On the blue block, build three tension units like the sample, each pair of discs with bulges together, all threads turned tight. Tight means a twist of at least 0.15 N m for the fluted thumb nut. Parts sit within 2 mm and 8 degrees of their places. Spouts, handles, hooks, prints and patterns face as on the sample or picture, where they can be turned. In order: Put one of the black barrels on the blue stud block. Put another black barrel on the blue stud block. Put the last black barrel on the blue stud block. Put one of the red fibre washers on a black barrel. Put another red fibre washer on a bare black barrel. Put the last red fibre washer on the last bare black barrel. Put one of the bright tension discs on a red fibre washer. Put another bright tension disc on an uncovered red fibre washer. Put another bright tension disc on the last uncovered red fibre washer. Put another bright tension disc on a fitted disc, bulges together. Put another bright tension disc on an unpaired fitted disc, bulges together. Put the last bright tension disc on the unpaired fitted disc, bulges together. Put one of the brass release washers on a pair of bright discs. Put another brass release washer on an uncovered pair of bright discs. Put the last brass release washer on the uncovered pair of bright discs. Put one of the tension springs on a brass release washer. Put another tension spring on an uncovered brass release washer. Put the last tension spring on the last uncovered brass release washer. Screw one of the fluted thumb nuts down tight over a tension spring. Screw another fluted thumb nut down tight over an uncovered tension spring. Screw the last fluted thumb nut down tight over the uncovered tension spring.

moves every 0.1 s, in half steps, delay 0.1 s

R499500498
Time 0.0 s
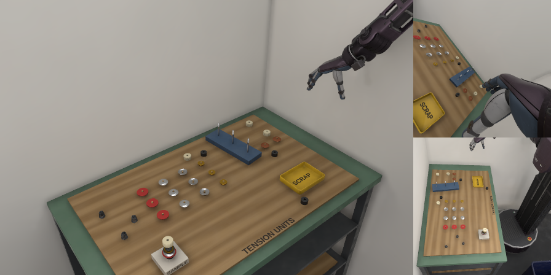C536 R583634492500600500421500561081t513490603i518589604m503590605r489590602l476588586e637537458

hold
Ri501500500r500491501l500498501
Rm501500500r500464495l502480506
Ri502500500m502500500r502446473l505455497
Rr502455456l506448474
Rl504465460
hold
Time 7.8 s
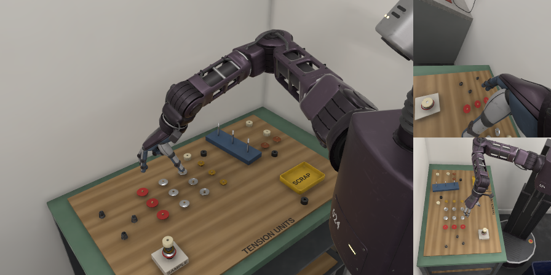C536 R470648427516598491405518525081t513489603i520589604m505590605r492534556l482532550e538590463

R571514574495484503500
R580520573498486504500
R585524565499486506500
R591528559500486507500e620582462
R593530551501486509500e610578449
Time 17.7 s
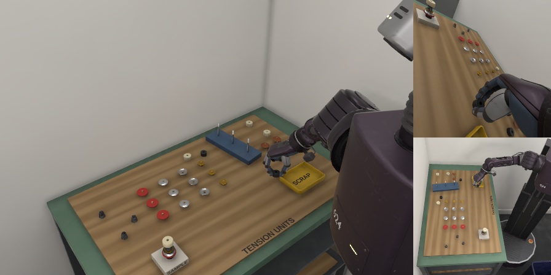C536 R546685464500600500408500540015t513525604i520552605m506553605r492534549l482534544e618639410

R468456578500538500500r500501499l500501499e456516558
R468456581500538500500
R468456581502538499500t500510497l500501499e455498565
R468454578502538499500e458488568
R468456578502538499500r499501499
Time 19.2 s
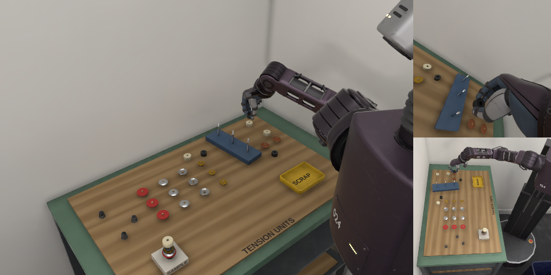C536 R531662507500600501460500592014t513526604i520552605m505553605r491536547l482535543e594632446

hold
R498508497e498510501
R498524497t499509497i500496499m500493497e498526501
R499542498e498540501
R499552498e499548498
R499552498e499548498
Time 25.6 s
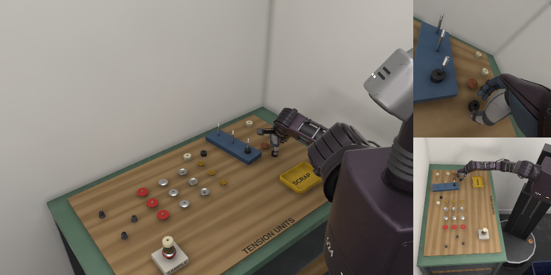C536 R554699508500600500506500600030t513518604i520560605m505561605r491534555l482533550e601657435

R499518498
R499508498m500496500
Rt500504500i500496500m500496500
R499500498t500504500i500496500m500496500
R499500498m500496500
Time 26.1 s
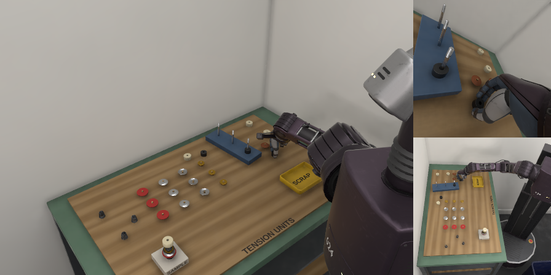C536 R554702508500600500506500600018t513524605i520555605m505555605r491534555l482533550e600659435

Rt499500500i500496500m500496500
Rt500502499i499500500m501500500
Rt500507498i499498499m500499499r500500499l500500499
Rt501513497i499497499m500497499r500500497l501500498
Rt501511497m500496498
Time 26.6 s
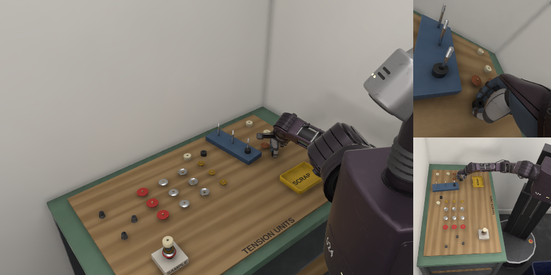C536 R554702508500600500506500600016t513525604i520554605m505554605r491534555l482533550e600659435

Ri500495498m500495498l501500498
R499492498r500500498l501500498e504490507
R499476498500496500500r500500498
R491458508500492500500i499495499r500500498l500500498
R479442523500490500500
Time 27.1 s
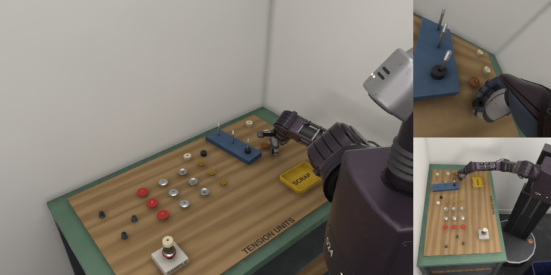C536 R554700508500600500504500600015t513526604i521553604m505554605r492534551l483533546e601657435

R460438539500486500500r500500498l500500498
R443442552500484500500
R430450550500482500500
R425456539500482500500r500501498l500501499
R420458523502482499500
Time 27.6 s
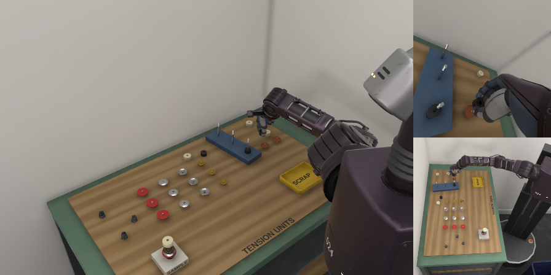C536 R542686519500600499491501600015t513526604i520554605m505554605r492534549l482533544e594650447

R415458510502484499500
R415468499500484500500
R421478490501484502500e459480525
R439494486501486502500
R461506486500488500500
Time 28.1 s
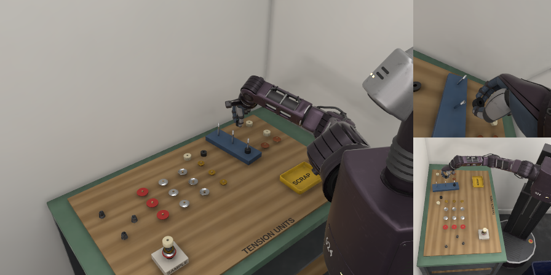C536 R522678521500600500477500597015t513526604i520554605m505554605r492535548l482534544e581644456

R480510491500492500500
hold
hold
hold
Rt502511497i499494499m500494498r500501499l500501499
R500502496t502513496i498493498m500493497
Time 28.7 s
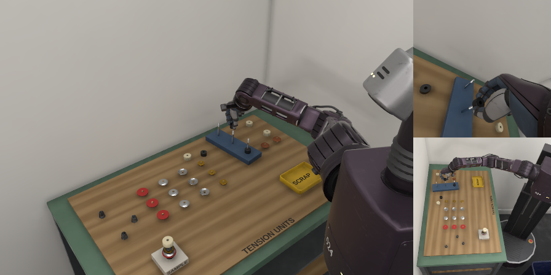C536 R518680519500600500473500596015t513526604i520554605m505554605r492535548l482534544e579643456

R500504496
R500506496r500501500
R501508497t501514496i499493498
R499508498
R499508498
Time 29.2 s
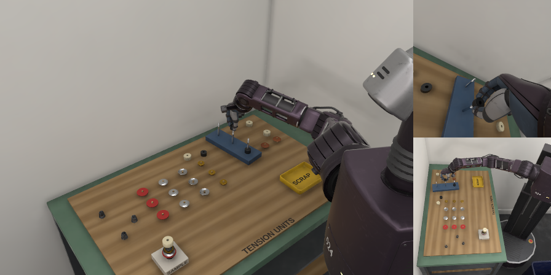C536 R518682519500600500473500596014t514526604i520553605m505553605r492536547l482535543e579644456

R498508497
R498510497
R499508498
R499508498
hold
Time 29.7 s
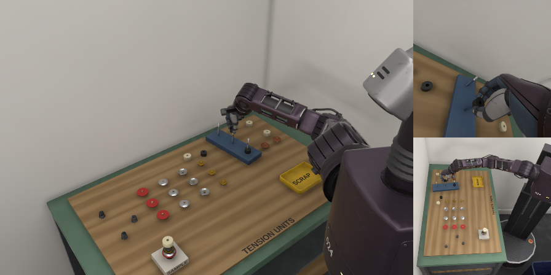C536 R518684519500600500473500596014t514527604i520553605m505553605r492536547l482535543e579645456

hold
hold
R501510497
R499524498
R499534498
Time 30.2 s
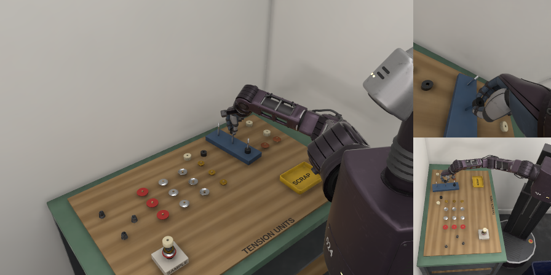C536 R518686519500600500473500596014t514527604i520553605m505553605r492536547l482535543e579645455

R498534497
R500536496
R499536498
R499530498
R499522498t500510497i499494498m499495498
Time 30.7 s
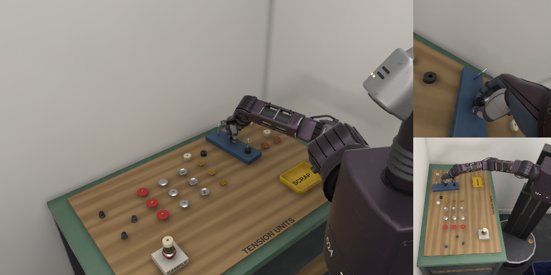C536 R518695519500600500473500596014t514527604i520553605m505553605r492536547l482535543e578649454

Rt500503499i500498499m500498499
Rt500499500i500501500m500501500
Rt500497500i500504500m501504500
R501494497t500495500i500505500m500505500
R501480497500498500500t500492500i500507500m500508500r500500501l500499503
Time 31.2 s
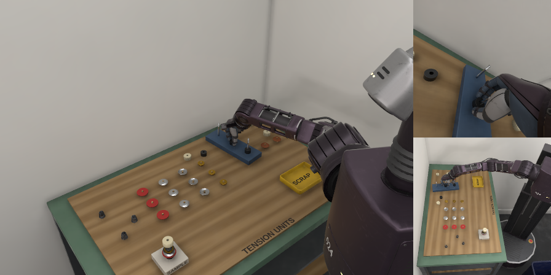C536 R518697519500600500472500596019t513524604i520556605m505556605r492536547l482535543e577650453

R498462497500496500500t500494500i500504500m500504500r500498505
R498438497500494500500r500499504l501498505e510472513
R496422498500492500500l500500503e509466515
R487426494500490500500r500498503l500500503e502470515
R472442489500488500500t499500500r500498503
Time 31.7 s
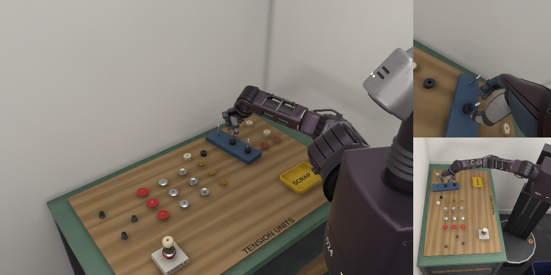C536 R518684519500600500468500595030t513518604i520561605m506561605r492535551l482533547e580645455

R447474479502486499500r500499503
R424506472502482499500r500501502l501499502
R413532469500480500500
R413546469500480500500
R428552474500482500500
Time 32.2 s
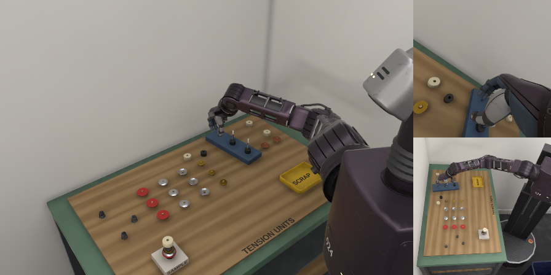C536 R502683513500600500455500589030t512518604i520561605m506561605r492534555l482533550e573642458

R445552480500484500500e463500504
R468544487501488502500e478502502
R486532492501492502500
R497518495
hold
